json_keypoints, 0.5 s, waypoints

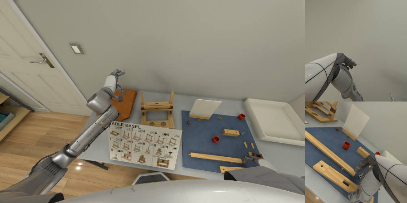R 162 -575 74, -2 3 -100, 99 -14 -2, 63, tips 12 11 134, 25 90 135, 7 91 135, -11 43 71. L 651 110 363, 59 -36 -72, -78 -5 -62, 104, tips 9 10 133, 25 -112 135, 6 -113 135, -11 -113 131. Base. Camera 126 -10 826, 62 -6 -78, -11 -99 0
{"right": {"points": [164.0, -578.4, 193.5, 120.6, -569.7, 74.5, 202.9, -581.0, 72.7], "thumb": [12.2, 11.3, 133.7], "index": [25.2, 90.3, 135.3], "middle": [7.4, 90.7, 135.0], "ring": [-10.6, 43.3, 71.2]}, "left": {"points": [579.9, 154.1, 449.6, 602.6, 107.0, 325.2, 699.5, 113.8, 401.8], "thumb": [8.8, 9.9, 133.1], "index": [24.9, -112.5, 134.8], "middle": [6.5, -112.6, 135.3], "ring": [-11.4, -113.2, 131.3]}, "base": [0.0, 0.0, 0.000]}

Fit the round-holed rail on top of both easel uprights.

{"right": {"points": [156.7, -584.5, 186.0, 115.4, -578.0, 66.0, 197.5, -591.1, 65.9], "thumb": [11.9, 10.7, 133.8], "middle": [7.4, 90.2, 135.0], "ring": [-10.6, 43.5, 71.2]}, "left": {"points": [580.6, 153.8, 449.1, 603.3, 106.8, 324.6, 700.2, 113.6, 401.2]}}
